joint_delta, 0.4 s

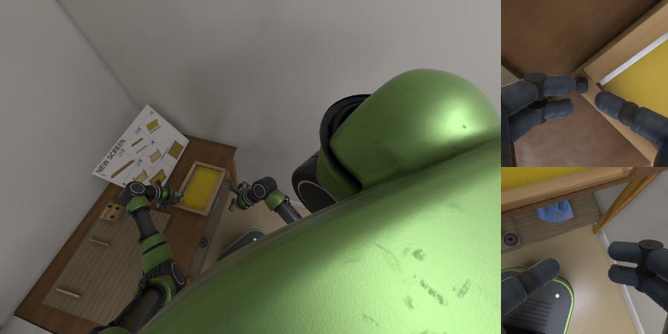R joints -3 -37 131 38 -78 55, 334 -141 911, 58 3 -82, 33 -92 20, 40, tips 0 -29 130, 12 28 130, -12 28 131. L joints -3 10 85 38 -97 86, 519 135 843, 3 4 -100, -18 -98 -4, 17, tips 0 17 129, 12 -16 131, -12 -16 131. Torso joints 701. Base. Head -37 62. Camera 84 -39 1688, 37 -28 -88, -60 -80 0

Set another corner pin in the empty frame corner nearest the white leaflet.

R500500500500500500501t500500500i500500500m500500500 L605407633534604336502t500501500i500498500m500499500 B500500500
